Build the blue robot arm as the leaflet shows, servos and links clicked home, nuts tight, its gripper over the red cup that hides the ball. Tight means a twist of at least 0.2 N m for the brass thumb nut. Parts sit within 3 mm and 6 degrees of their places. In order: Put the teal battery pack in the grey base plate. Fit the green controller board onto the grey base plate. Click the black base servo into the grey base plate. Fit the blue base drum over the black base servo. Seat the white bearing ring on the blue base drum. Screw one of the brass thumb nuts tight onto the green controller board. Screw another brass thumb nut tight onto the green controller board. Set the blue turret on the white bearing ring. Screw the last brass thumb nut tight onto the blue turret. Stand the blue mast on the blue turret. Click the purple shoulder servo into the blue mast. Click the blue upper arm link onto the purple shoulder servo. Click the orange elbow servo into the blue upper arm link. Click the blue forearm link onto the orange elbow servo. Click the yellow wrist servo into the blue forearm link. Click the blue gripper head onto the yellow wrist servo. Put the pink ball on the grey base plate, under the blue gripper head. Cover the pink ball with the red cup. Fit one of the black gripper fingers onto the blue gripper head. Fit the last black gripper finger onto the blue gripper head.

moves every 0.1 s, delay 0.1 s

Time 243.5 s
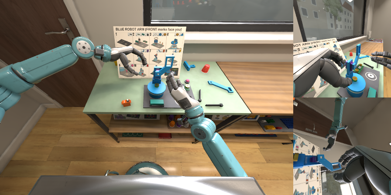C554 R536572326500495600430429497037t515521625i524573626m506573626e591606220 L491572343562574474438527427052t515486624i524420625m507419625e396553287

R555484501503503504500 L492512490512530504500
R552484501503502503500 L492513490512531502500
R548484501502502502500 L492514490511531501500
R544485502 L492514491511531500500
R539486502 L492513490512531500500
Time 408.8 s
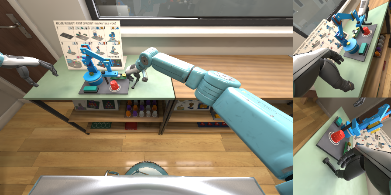C554 R481609365508597525405500531016t515531624i524562625m506563626e554559300 L376583338500600500450500413075t515498624i524408626m506409626e367540248

R500511500
R500513500
R500511500
R500508500
hold
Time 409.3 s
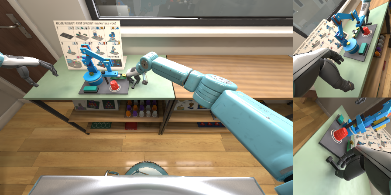C554 R481615365508597525405499531016t515531624i524562625m506563626e553561299 L376583338500600500450500413075t515498624i524408626m506409626e367540248

hold
Ri500501501
R501502500
Rt500502500i500500501m500498500
Rt500505500i500496500m500494500
Ri500495500
Rt500505500i500494500m500494500
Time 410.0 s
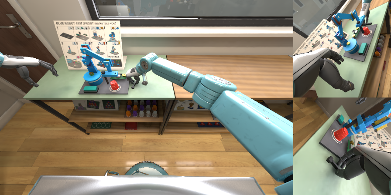C554 R481615365507597525405499531008t516535624i523559626m506558626e553561299 L376583338500600501450500413075t515498624i524408626m506409626e367540248

Rt500504500i500494500m500494500
Rt500504500i500494500m500494500
Rt500502499i500498499m500498499
Rt500509497i499496498m499497497
Rt501516494i499494497m499494496
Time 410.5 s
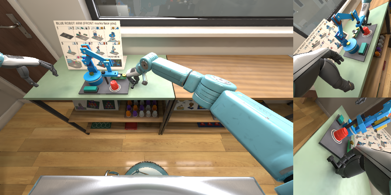C554 R481615365507597525405499531002t516537625i524555626m506554626e553561299 L376583338500600501450500413075t515498624i524408626m506409626e367540248

Rt502518493i498492497m499492496
hold
hold
R502498500i499491497
R502492501
